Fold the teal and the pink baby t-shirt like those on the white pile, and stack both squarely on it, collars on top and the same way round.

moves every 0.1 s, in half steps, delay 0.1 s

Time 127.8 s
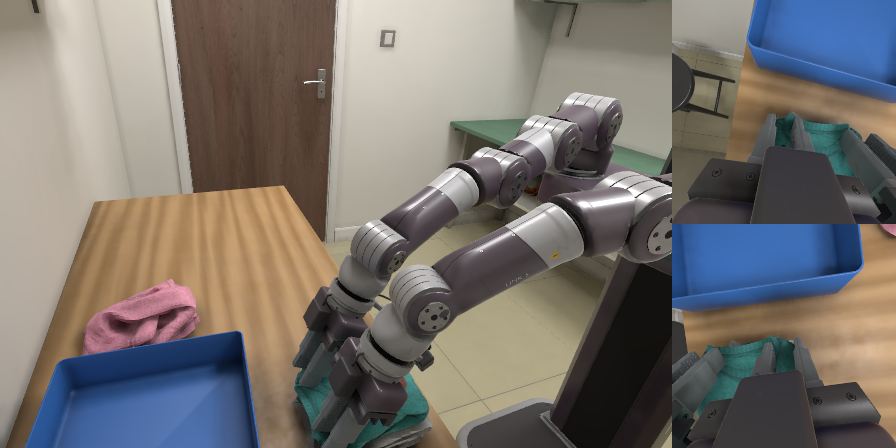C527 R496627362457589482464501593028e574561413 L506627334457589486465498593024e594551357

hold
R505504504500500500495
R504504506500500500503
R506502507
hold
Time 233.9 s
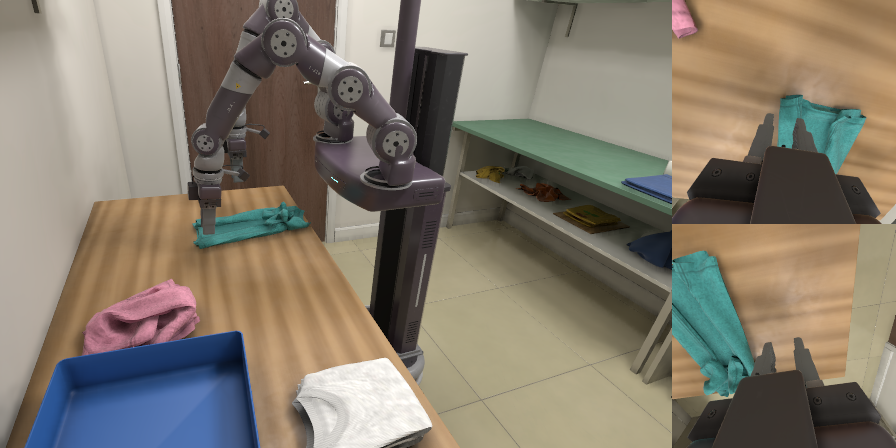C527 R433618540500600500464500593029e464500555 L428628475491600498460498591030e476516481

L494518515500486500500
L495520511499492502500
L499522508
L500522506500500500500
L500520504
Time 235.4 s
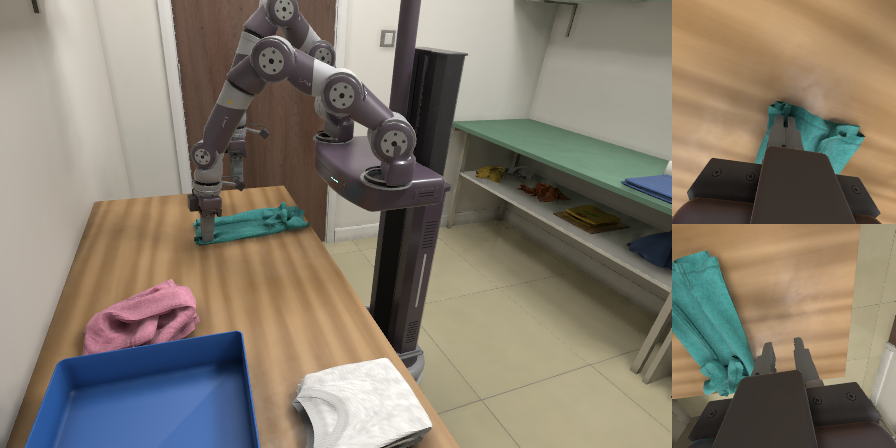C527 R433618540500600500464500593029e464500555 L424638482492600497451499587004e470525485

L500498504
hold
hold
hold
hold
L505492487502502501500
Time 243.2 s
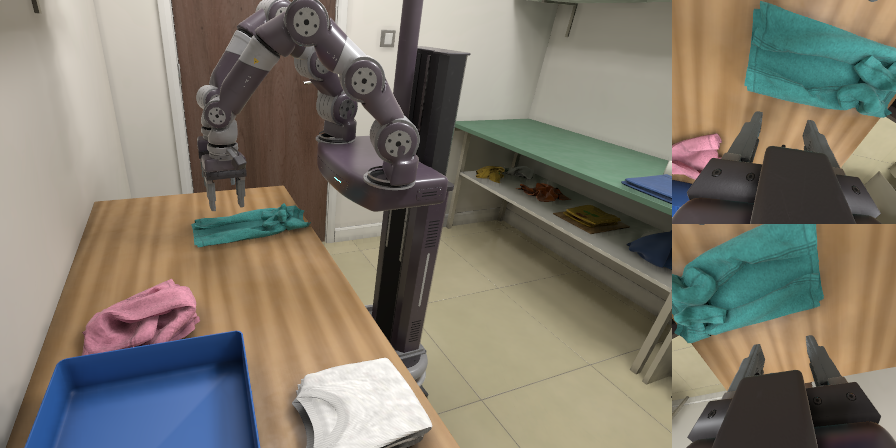C527 R427613519500600501404501472061e467505547 L441613481500600500590500544060e491505486

B444498501
B440498501
B438497501
B439497501
B442498501
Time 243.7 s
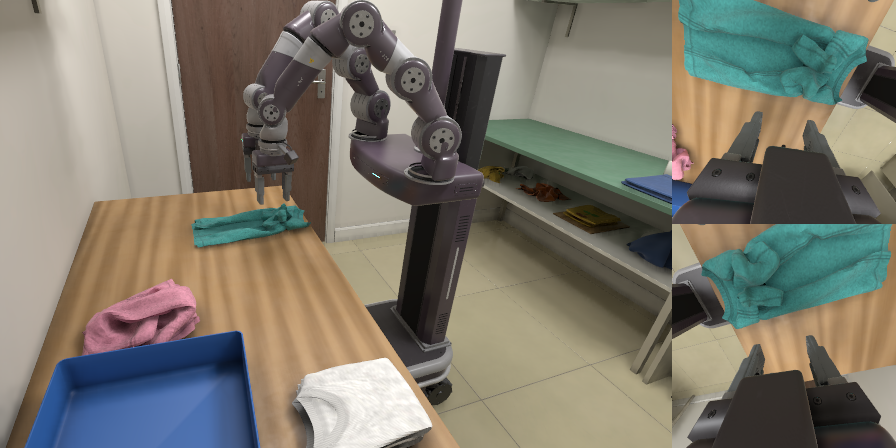C527 R456613531500600501404500472061e495505558 L470613493500600500590501545060e519505497

B449498501
B458498501
B469499501
B481499500
hold
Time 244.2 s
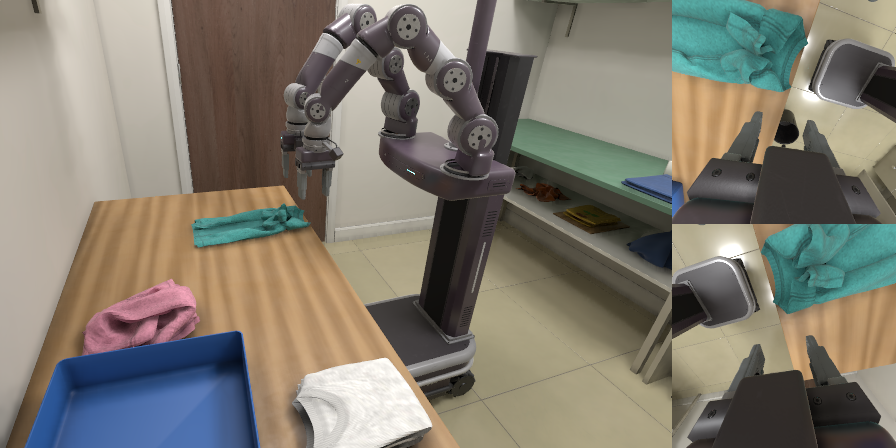C527 R480612542500600500404500471061e518505568 L495612503499600499589501545060e542506507

hold
hold
hold
hold
R509502493494496510504 L502502510499506513505
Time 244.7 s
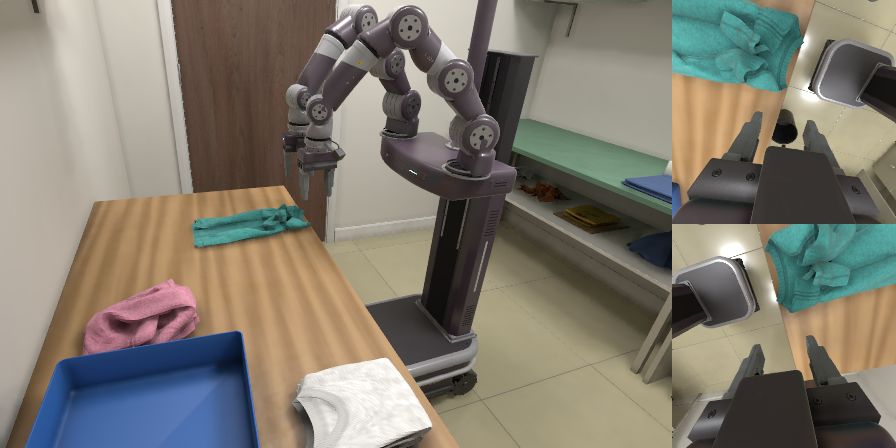C527 R480613542500600501404500471061e520505569 L495613504500600500589500545060e544506508

R509510484485492520509 L496510514499510523510
R510514482482490523500 L496512514497512527500
R507512483482490523504 L496512514497512527504
R506512485482492523500 L497512512499508528500
R506512490482498523504 L499510508500504530504
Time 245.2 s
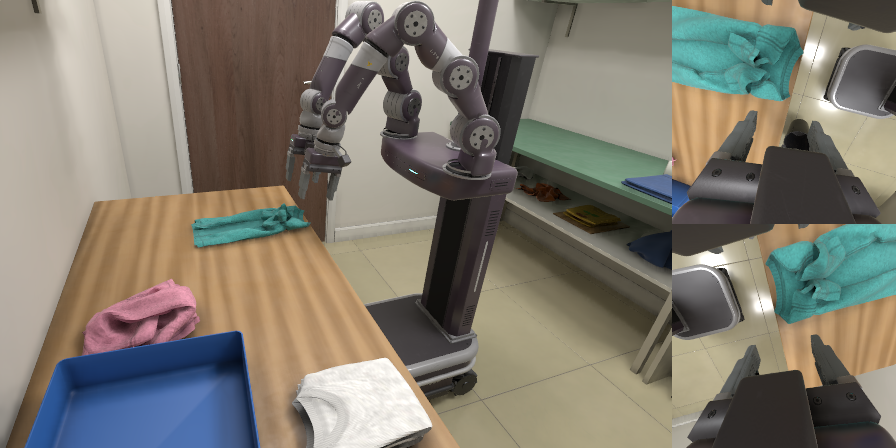C527 R482615539487599490407484467074e523503570 L494615506483599498591516538074e547504510

R506510492482500523500 L500510506500500530500
R506510492480500522503 L500510506500500530504
R506512492480500522500 L499512508500500530500
R506514492481500525504 L499512508500500530503
R503514493481500525500 L500514504501500529500
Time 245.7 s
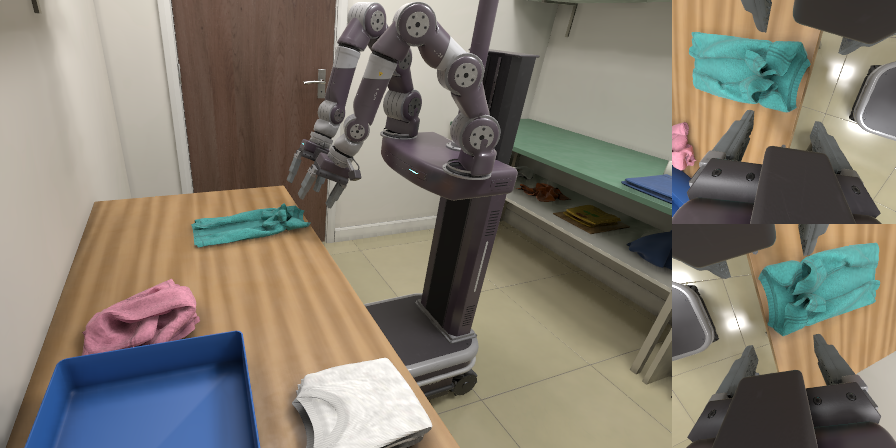C527 R483619536465589471415457471081e524504569 L494619508454589498583543536082e548504511

R503516493482500523500 L500516504501500529503
R503520493488498519500 L498520504494502524500
R500526494495498517505 L497526503489502517500
R497534492499500517500 L492532503488500512500
R492540492501500518500 L490538502486500512504
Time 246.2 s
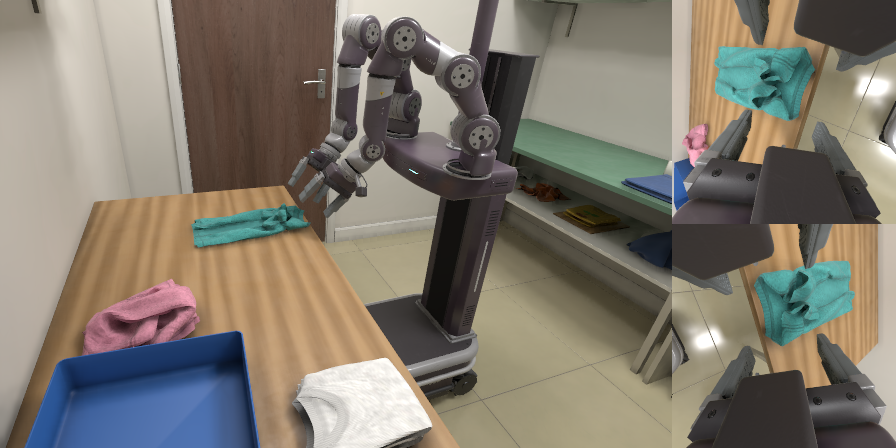C527 R483625534449576461426438476090e521512563 L493625509435576495571562532088e541513512

R490542492501498518500 L489544500486500512500
R492542492500498515500 L490544498488500512500
R497526497501500509500 L496526500492500508500
R501508498500500504500
hold
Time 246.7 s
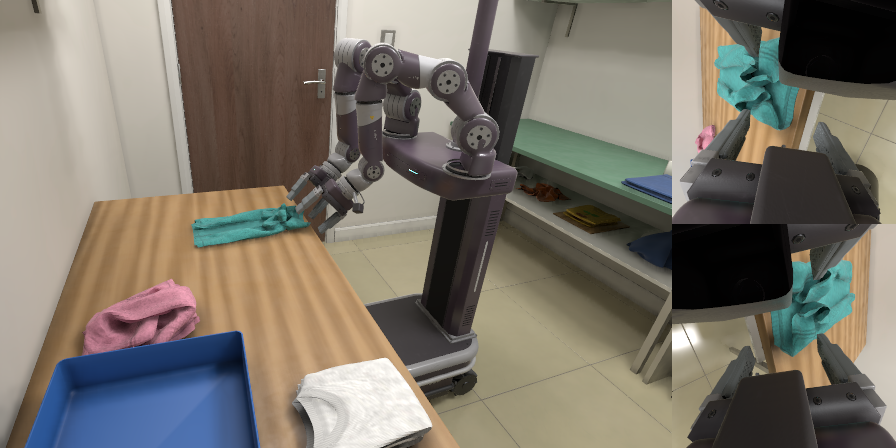C527 R481635532439569461435428475090e517527554 L490635509429569487565572525092e532527517

hold
R500508500 L500510500
R498520499 L498522499
R498526499 L498526499
R499526502 L498524499
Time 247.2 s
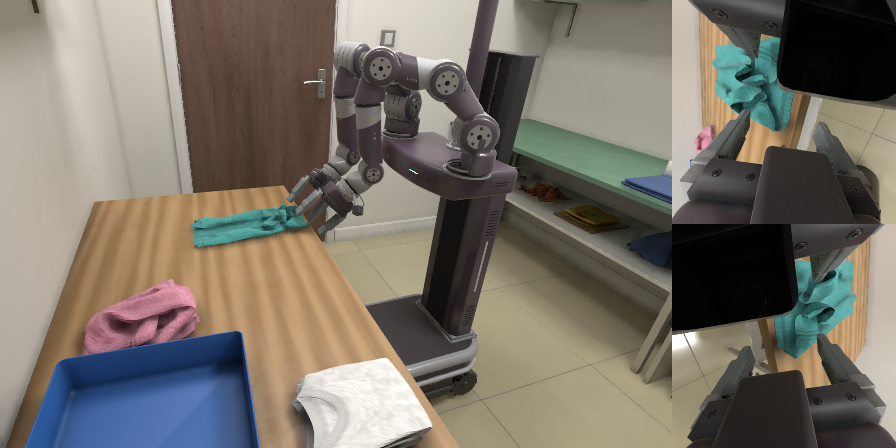C527 R481638532438568461436428475090e516529553 L490638509428569487565572525092e531529517

R499524502 L500524500
R500524500 L501524498
R501524498 L500524500
R500522500 L500522500
R500512500 L500512500
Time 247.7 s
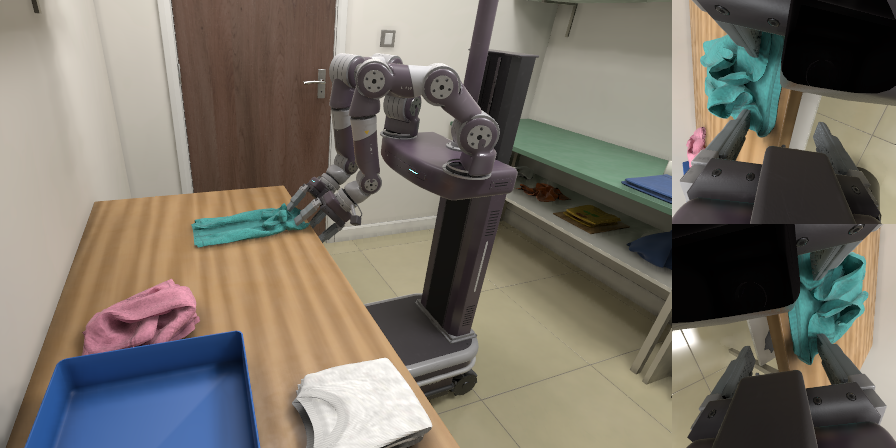C527 R480645532438568461435428475090e513537551 L489645508429569487565572525092e528537517

hold
hold
hold
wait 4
R504502502 L502500501
R506504502 L504502502
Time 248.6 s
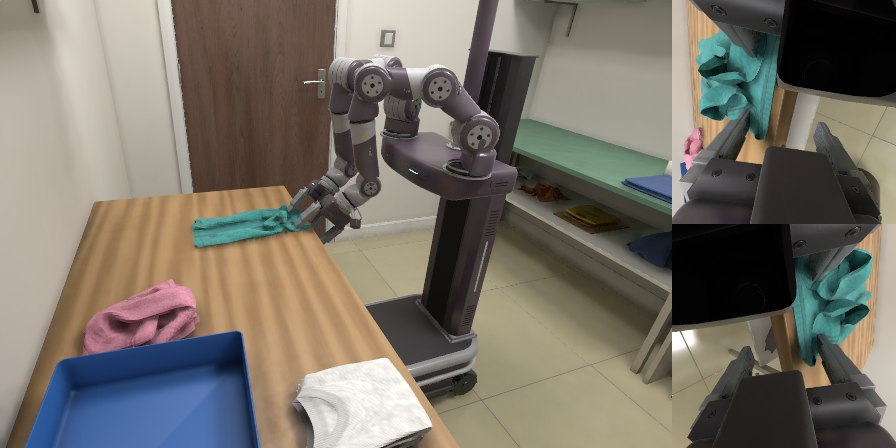C527 R480647532438568461436427475090e513539550 L489647508428569487565572525092e527538517

R507504503 L507502503
R511502505 L509500504
R515502506 L514500504
R517502507 L516500504
R518502508 L517500507
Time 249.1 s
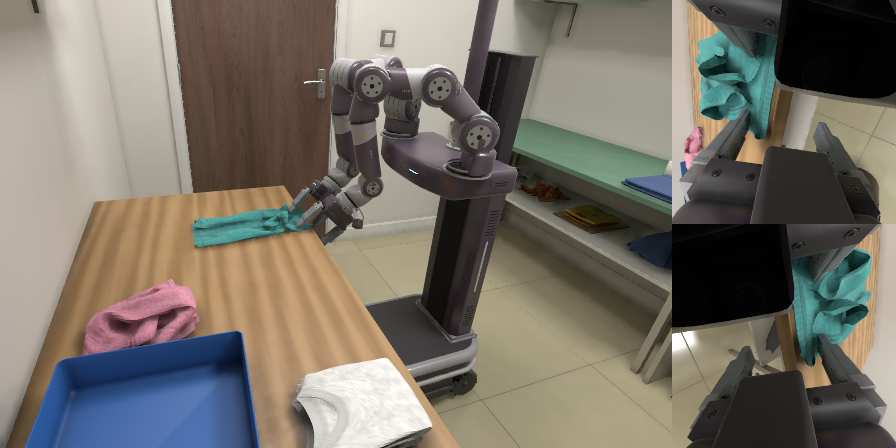C527 R481647532438568461436427475090e513539550 L490647509428568487564572525092e527539517

R520502508 L518500508
R522502509 L520500508
R524502510 L523500507
R526502511 L525500508
R526502511 L525500508
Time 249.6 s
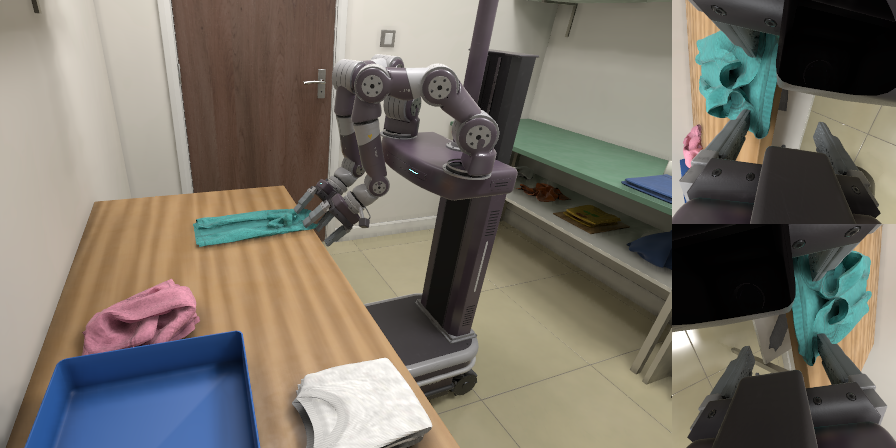C527 R486647534438568461436427475091e515540549 L496647511428568487564572525092e528539520

R517502507 L515500506
hold
Le517500496
Re498500499 L503500503e518498499
hold
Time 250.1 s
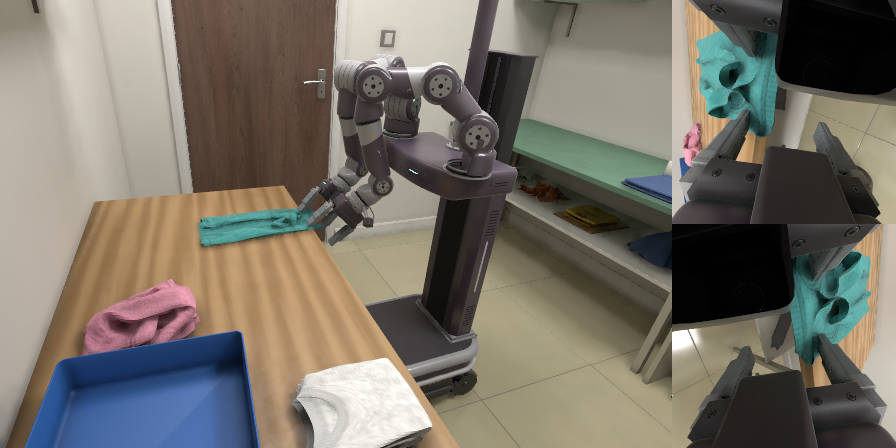C527 R489647535438568461436427475090e517540548 L498647512428568487564572525092e529540521

hold
hold
hold
R504502502501500498493 L502500501500500500492
R504500502 L502498501
R506500502502500496489 L504498502501500498490
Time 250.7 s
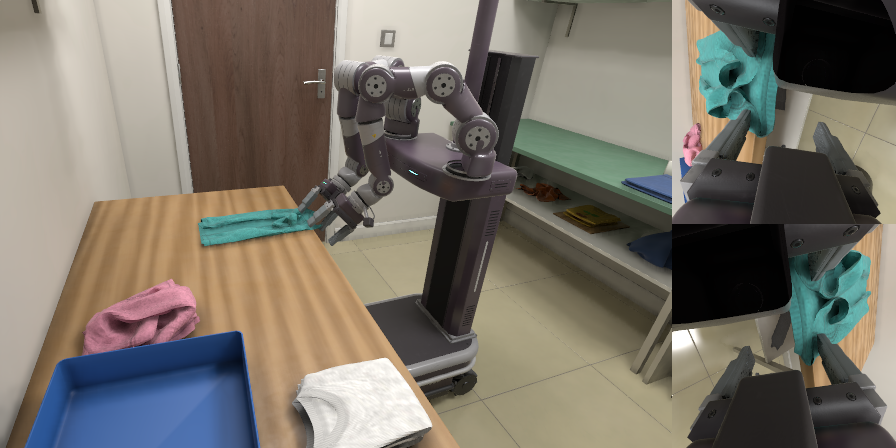C527 R489647535438568461436427475090e517540547 L498647512428568487564572525091e531539521

R504496502 L500494500
R503498503502500494487 L501496498502500496487
R499496502502500496500 L498494499
R501500503502500496488 L500496500502500496488
R497496501 L496494498
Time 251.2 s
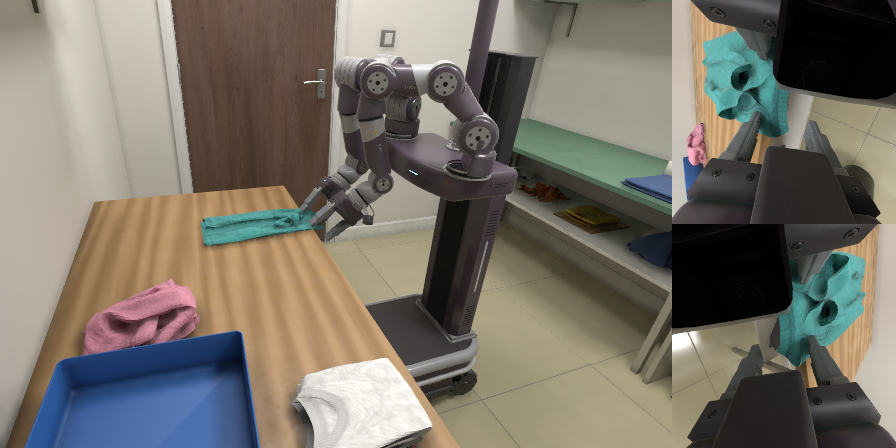C527 R488644535437567461437427475064e517538548 L497645512428568487564573525064e532537521

R497498501502500494487 L494496498501500498488
R494496500 L493492497501500498500
R496498500502500496490 L491492496501500498488
R494494498502500496490 L489490495
R492496499502500496490 L488490497500500500490
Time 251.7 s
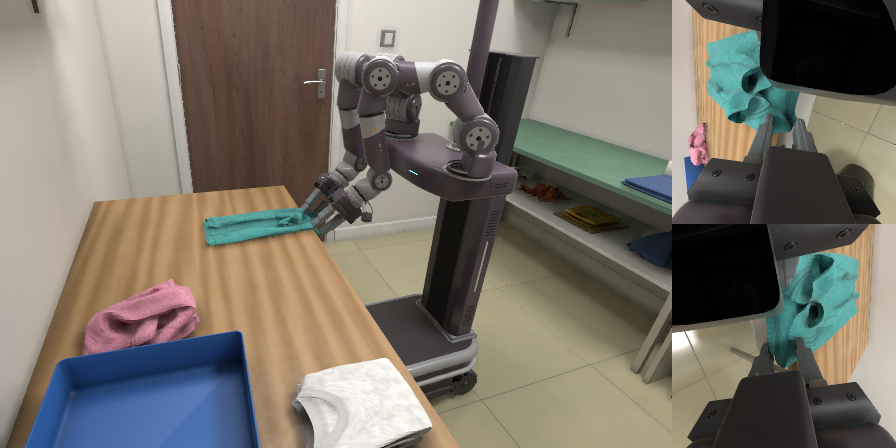C527 R487642534437567460437427475033e517535550 L496642511428568487564572525029e532534520

R492492499501502498490 L486488496500500500500
R493492497501502498490 L488486497500500500491
R493488497501500498490 L488484497500500500491
R494488500501500498493 L488484497500500500495
R496490498499500497494 L492488499500500500495
